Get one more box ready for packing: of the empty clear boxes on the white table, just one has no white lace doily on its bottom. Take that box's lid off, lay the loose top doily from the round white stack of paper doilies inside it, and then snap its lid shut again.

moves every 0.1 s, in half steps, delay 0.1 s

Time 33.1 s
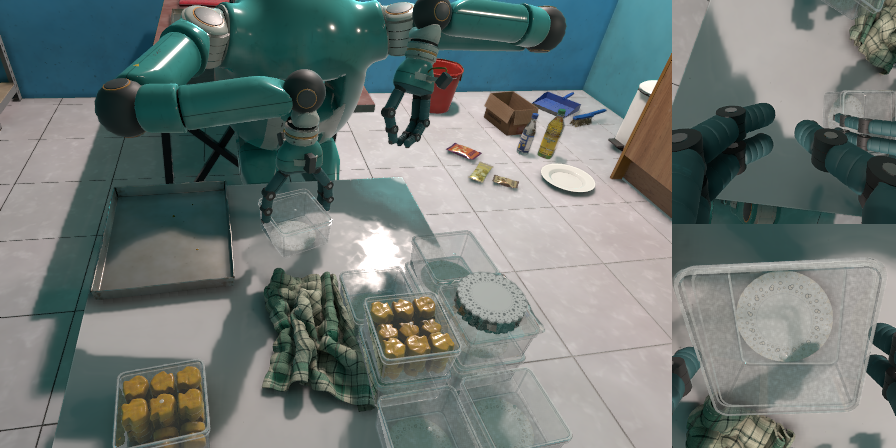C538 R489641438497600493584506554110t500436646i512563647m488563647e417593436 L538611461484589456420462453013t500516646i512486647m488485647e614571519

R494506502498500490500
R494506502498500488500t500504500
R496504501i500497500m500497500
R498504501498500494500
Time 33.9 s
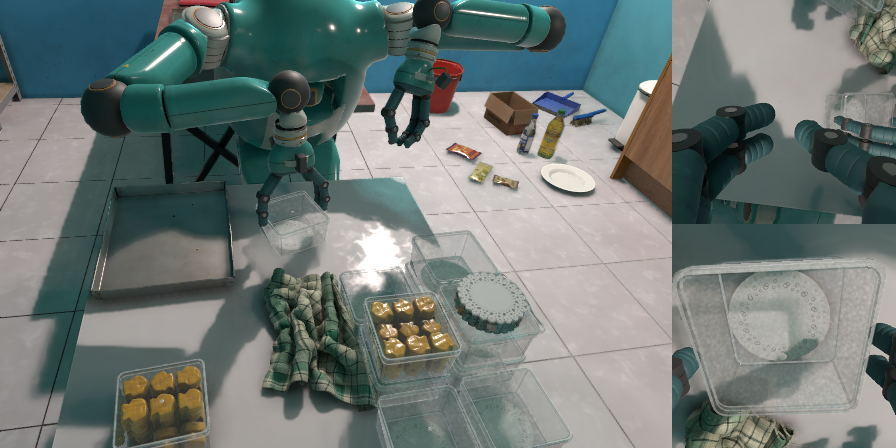C538 R488643438505599491584501554110t500435646i512562646m488562646e410594438 L538611461484589456420462453013t500516646i512486647m488485647e614571519

R500516500t500521502i500485502m500485502
R500520500t500531501i500477502m500477502
R500526500
R500532500t500531501i500475502m500475502
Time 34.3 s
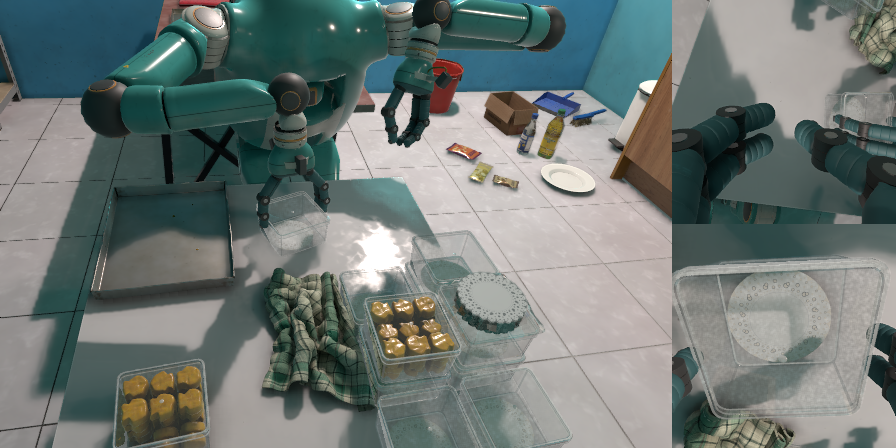C538 R488644438506599490584500554107t500437646i512561646m488561646e410595438 L538611462484589456420462453013t500516646i512486647m488485647e614571519

R500536500m500476502
R498536501t500531501 L501502497
hold
hold
hold
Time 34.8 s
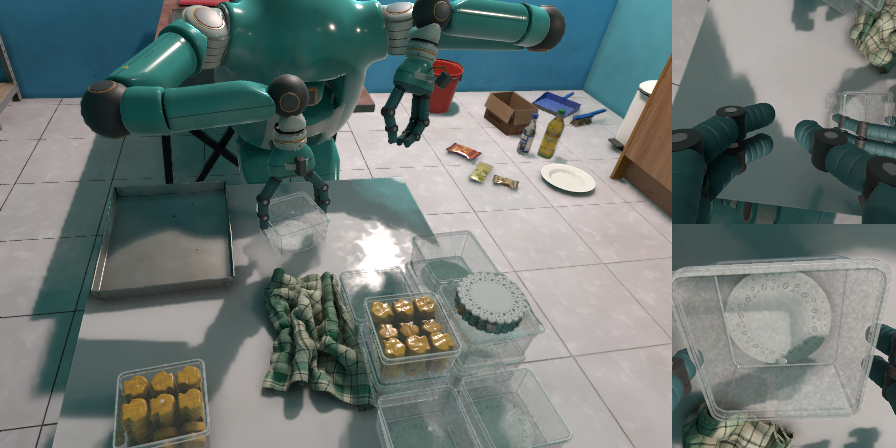C538 R488645438507599490584500554107t500437645i512561646m488561646e410596438 L538611462484589456420462453013t500516646i512486647m488485647e614571519

R500518500
R500502500503500503500
R500494500
R498486501
R498486501
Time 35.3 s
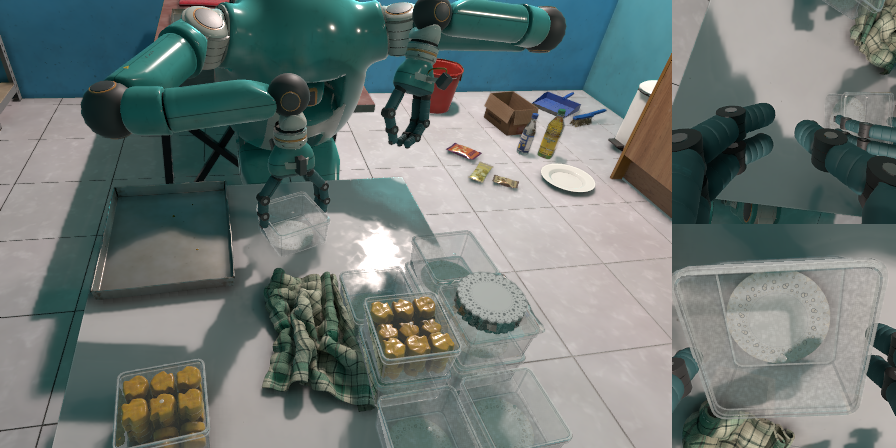C538 R488643438506599491584500554107t500437645i512561647m488561647e410595438 L538611461484589457420462453013t500516646i512486647m488485647e614571519

R500492500
hold
hold
R500474500
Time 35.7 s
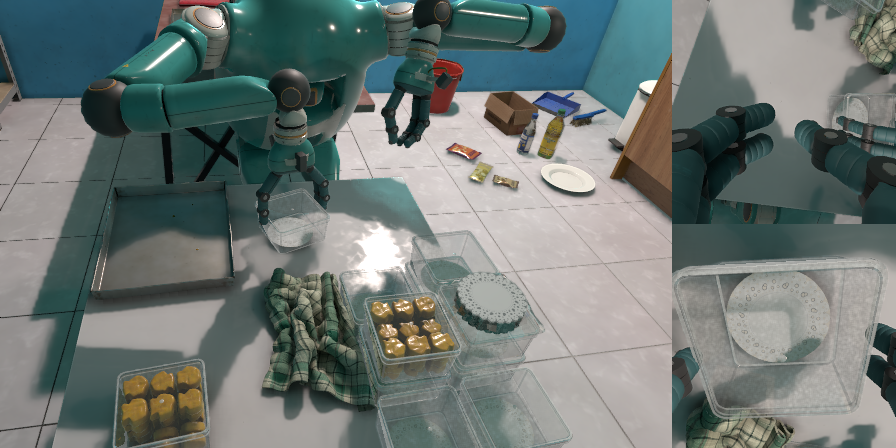C538 R488642438505599491584500554107t500437645i512561647m488561647e411594438 L538611461484589456420462453013t500516646i512486647m488485647e614571519

R499450496
R483440479
R466446455
R447466434e451470517
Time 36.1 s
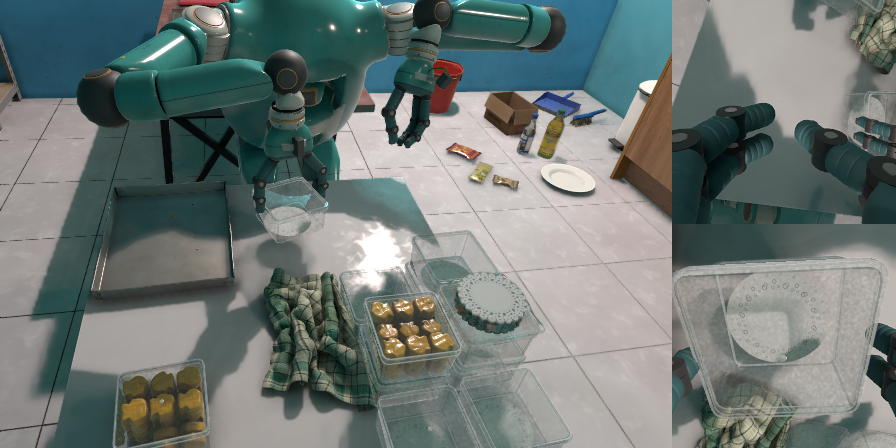C538 R486632435506599491584500554107t500437645i512561647m488561647e410590438 L538611462484589456420462453013t500516646i512486647m488485647e614571519

R437486419
R431498415
R431502413
R433500412
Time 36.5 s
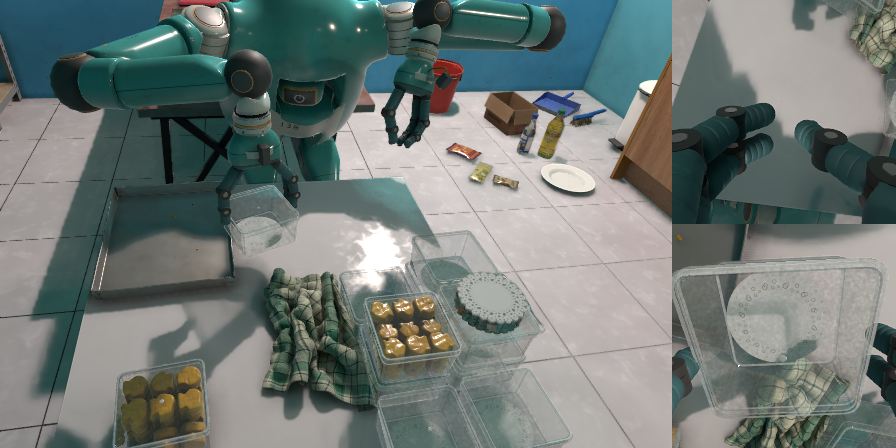C538 R472629418506599491584500554107t500437645i512561647m488561647e399586442 L538611462484589456420462453013t500516646i512486647m488485647e614571519

R433500412
R432498410
R433500412
R433500412
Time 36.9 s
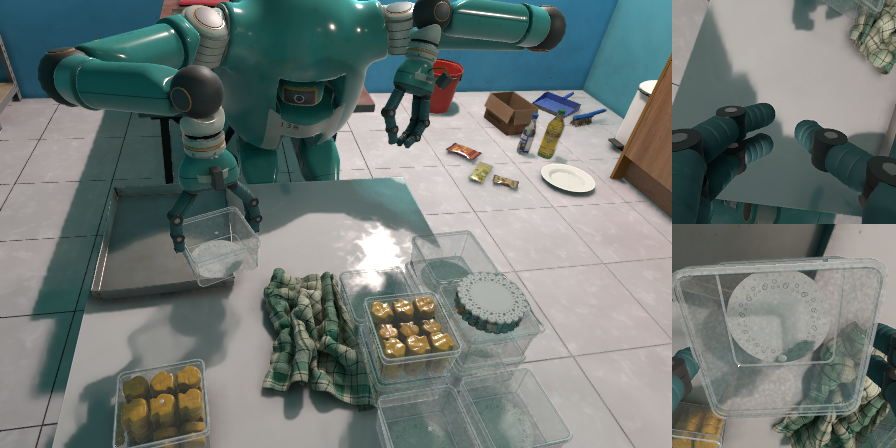C538 R457629399506599492584500554107t500437645i512561647m488561647e393585445 L538611462484589456420462453013t500516646i512486647m488485647e614571519

R433500412
R433498412
R433502414
R441516422
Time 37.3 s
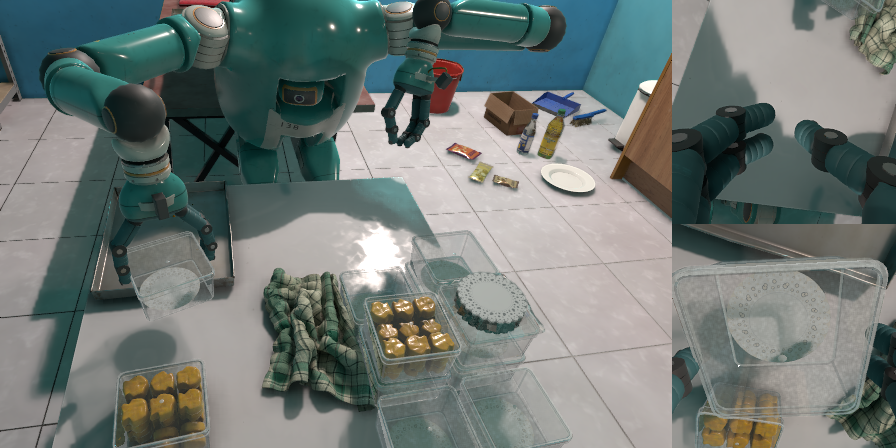C538 R442629380506600492584500554107t500437645i512561647m488560647e393585444 L538611462484589456420462453013t500516646i512486647m488485647e614571519

R452532435
R473550461
R491560486498502501500
R500554500
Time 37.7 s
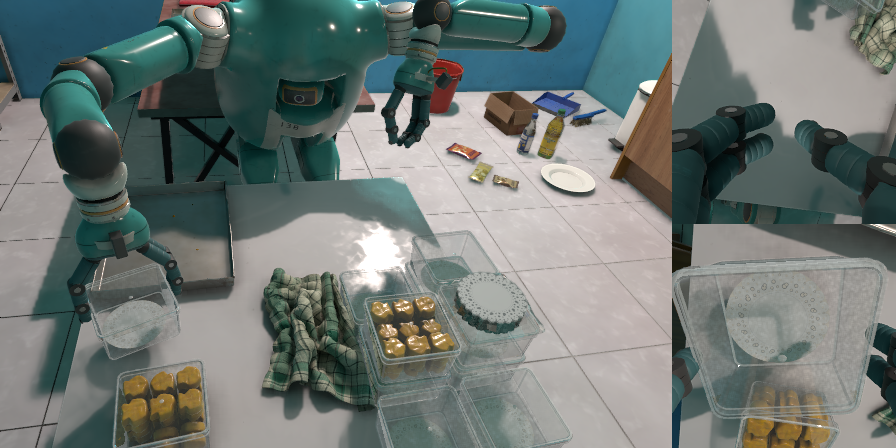C538 R433637369505600492584500554107t500437645i512561647m488560647e398587442 L538611461484589456420462453013t500516646i512486647m488485647e614571519

R503538501
R502520499
hold
hold
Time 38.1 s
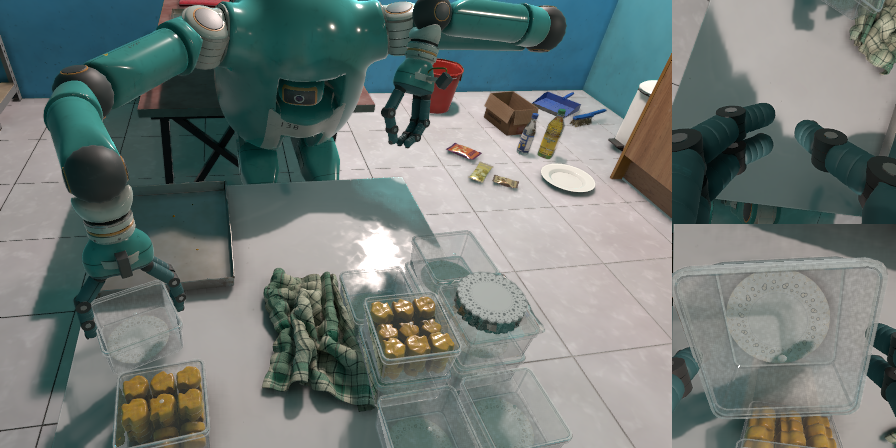C538 R433644369505599491585500553107t500437645i512561647m488561647e398591442 L538611462484589456420462453013t500516646i512486647m488485647e614571519

Rt500524502i500482502m500482502 Lt500503500i500496500m500496500
Rt500508501i500494501m500494501 Lt500512500i500487500m500488500
Rt500499500i500501500m500501500 Lt500520500i500480500m500480500
Rt500498500i500502500m500502500 Lt500524500i500475500m500476500
Rt500497500i500503500m500503500
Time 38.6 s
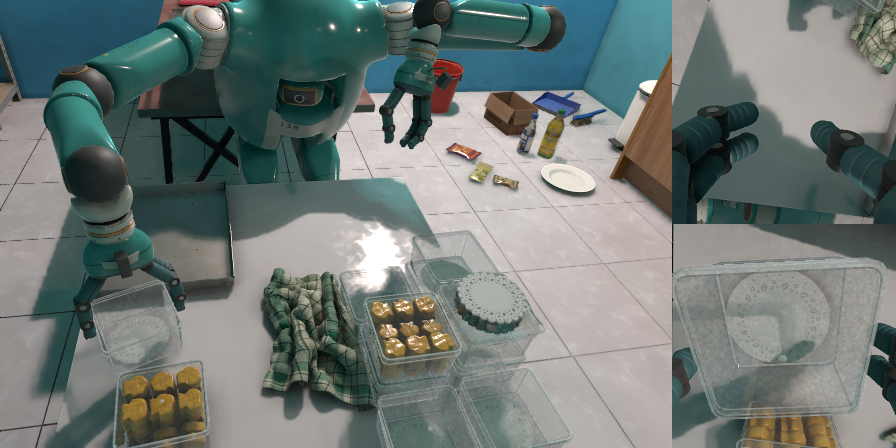C538 R433644369505599491585500553111t500435645i512562646m488562646e398591442 L538611462484589456420462453042t500530646i512472647m488471647e614571519

Rt500497500i500504500m500504500
Rt500490500i500510500m500510500
Rt500492500m500509500 Lm500498500
Rt500495500
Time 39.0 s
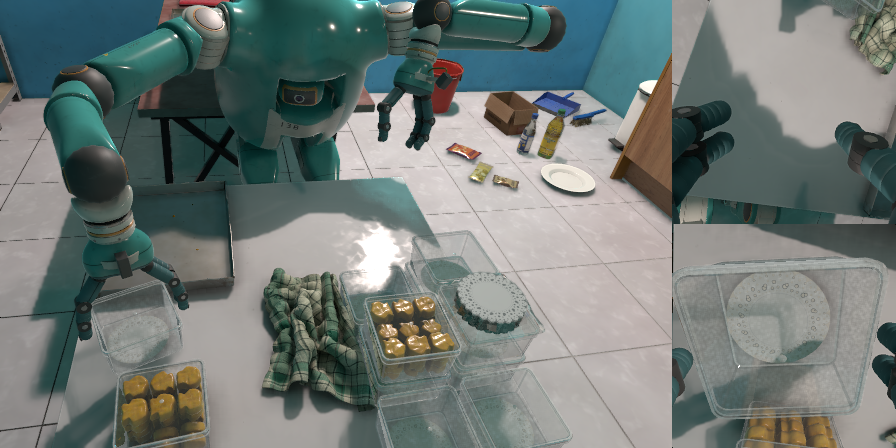C538 R433644369505599491585500553126t500427645i512571646m488571646e398591442 L538611462484589456420462453069t500543646i512457647m488458647e614571519

hold
R500496500
R500480500
R499460503
R493444515
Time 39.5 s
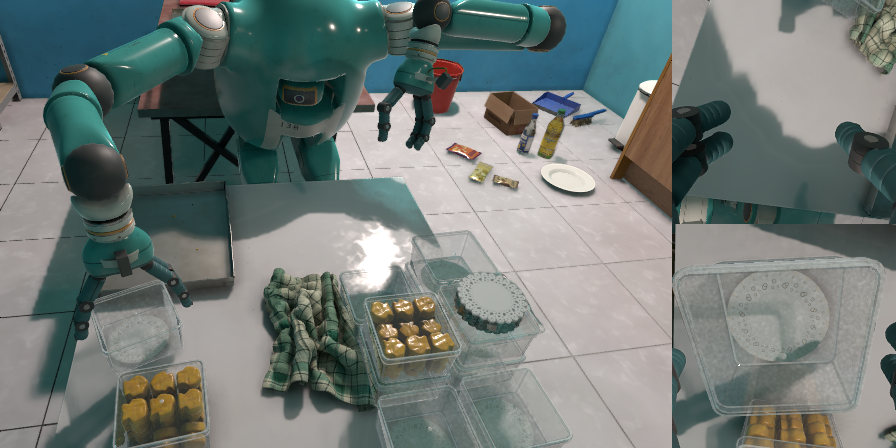C538 R433642369505599491585500553126t500424645i512574646m488574646e398590442 L538611461484589456420462453069t500543646i512457647m488457647e614571519

R487436528
R482440537
R481450541
R484462538
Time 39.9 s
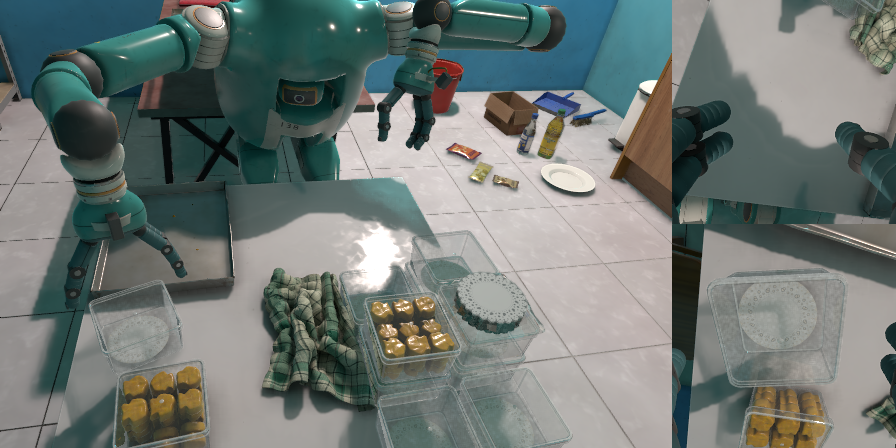C538 R431630374505599491585501553126t500424645i512574646m488574646e393585445 L538611462484589456420462453069t500543646i512457647m488457647e614571519

R485470529
R493484515
R498494505
hold
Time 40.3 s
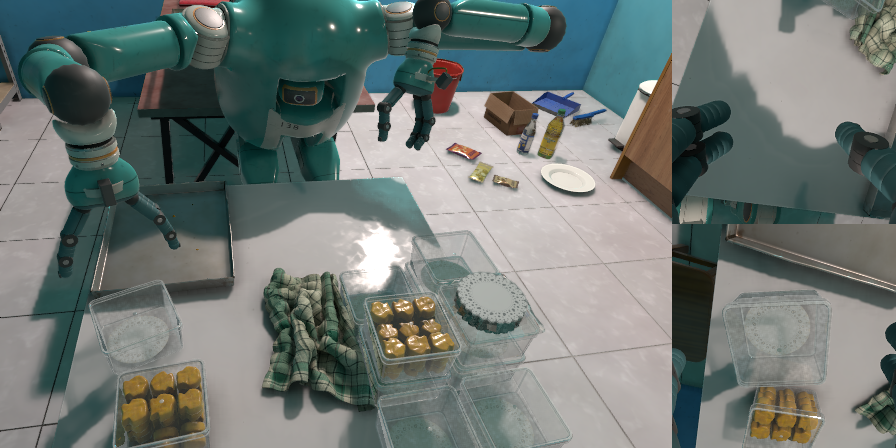C538 R428623381505599491585500553126t500424645i512574646m488574646e387582448 L538611462484589456420462453069t500543646i512457647m488457647e614571519

hold
hold
hold
hold
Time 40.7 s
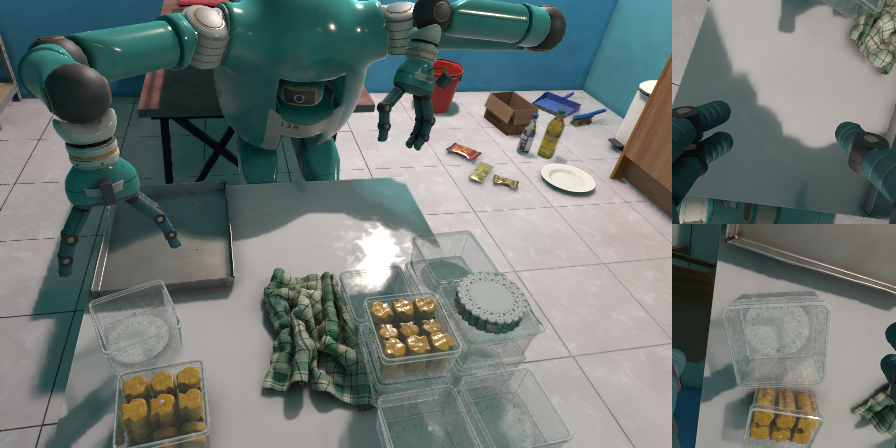C538 R428623381505599491585500553126t500424645i512574646m488574646e387582448 L538611462484589456420462453069t500543646i512457647m488457647e614571519

hold
hold
hold
hold
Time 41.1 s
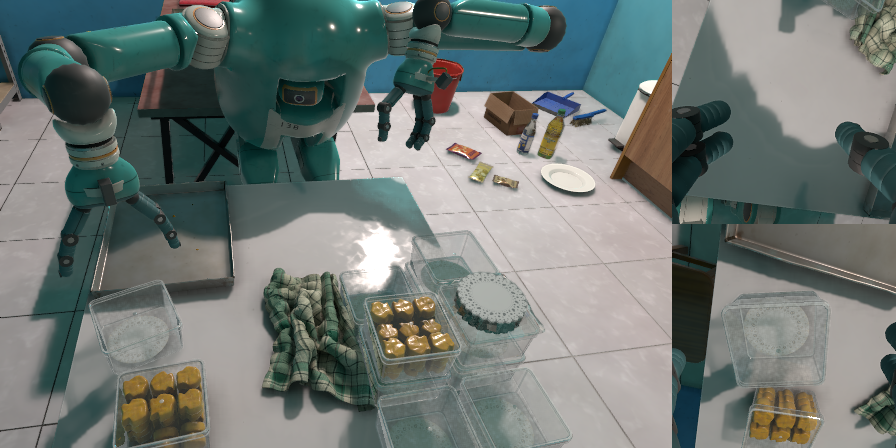C538 R428623381505599491585500553126t500424645i512574646m488574646e387582448 L538611462484589456420462453069t500543646i512457647m488457647e614571519

done
